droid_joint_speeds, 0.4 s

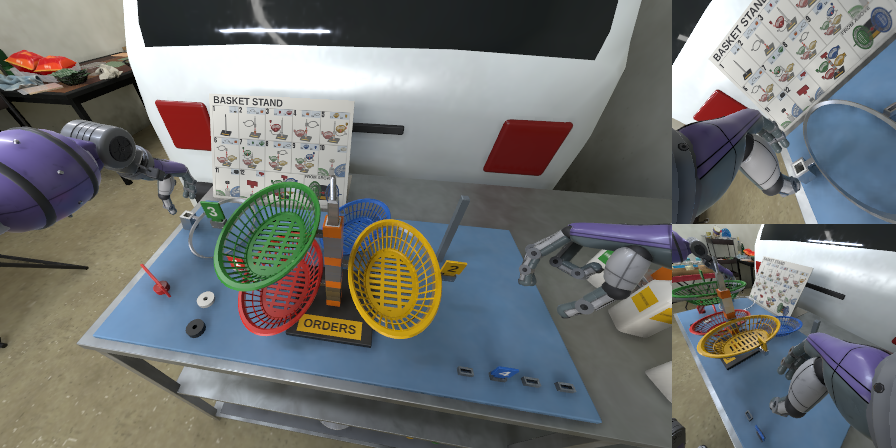R joints 127 111 -95 130 111 -58 8, 331 -309 979, -18 42 -89, 96 26 -8, 36, tips 15 22 124, 24 72 125, 6 72 125, -10 40 66. L joints 107 41 -79 56 73 -51 -2, 708 317 887, 2 16 -99, -96 28 2, 48, tips 15 -16 125, 24 -78 125, 7 -78 125, -10 -40 66. Torso joints 392. Base. Head -6 44. Camera 181 -9 1276, 72 -8 -69, -11 -99 0

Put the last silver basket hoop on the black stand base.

[0.22, 0.23, -0.44, -0.25, 0.32, -0.03, -0.80, 0.63, 0.000, 0.000, 0.000, 0.000, 0.000, 0.000, 0.000, 0.000, 0.000, 0.000, 0.000, 0.000, 0.00, -0.06, -0.08, -0.11, 0.04, 0.07, -0.04, 0.51, 0.000, 0.000, 0.000, 0.000, 0.000, 0.000, 0.000, 0.000, 0.000, 0.000, 0.000, 0.000, 0.004, 0.000, 0.000, 0.000, 0.00, 0.00]
